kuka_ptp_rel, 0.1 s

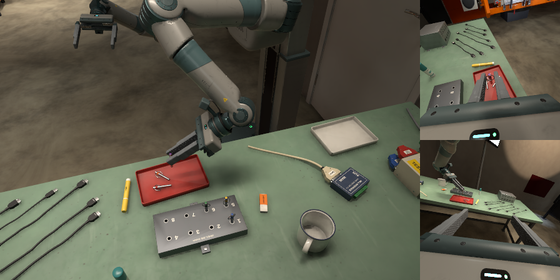R joints 42 24 -12 94 -86 76 -50, 696 -107 248, 25 94 -22, 96 -23 13, 128. L joints 106 5 125 126 129 99 -151, 560 474 120, 80 -20 -57, -25 -97 0, 23. Torso joints 686. Camera 637 1089 786, -22 -67 -71, -93 36 -5

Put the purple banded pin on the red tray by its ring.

L: PTP_REL {A1 -0.56, A2 -0.57, A3 0.69, A4 0.14, A5 0.55, A6 0.65, A7 -1.06}
L: GRIP(13.5)
